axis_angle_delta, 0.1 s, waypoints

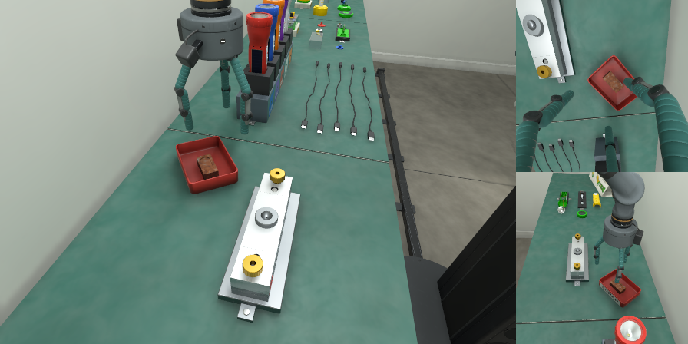R 664 70 141, -1 0 -100, 80 60 -1, 110. Camera 472 563 462, 16 -73 -66, -97 -24 2

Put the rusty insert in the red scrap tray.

done
